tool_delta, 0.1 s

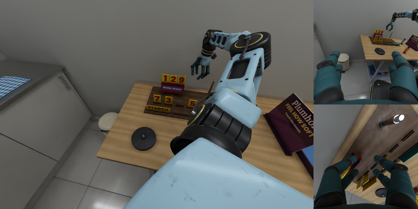R 267 410 642, -9 100 0, 46 4 -89, 36, tips 19 -26 131, 19 26 131, -19 26 131, -19 -26 131. L -479 313 -55, 40 26 88, 91 -18 -36, 112, tips 19 66 131, 19 -66 131, -19 -66 131, -19 66 131. Base. Head -54 47. Camera 1427, 0 73 68, 100 0 0

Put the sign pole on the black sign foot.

R523526495496505476501t500500500i500501500m500500500r500500500 L500500500500500500500 B500500500 E500500
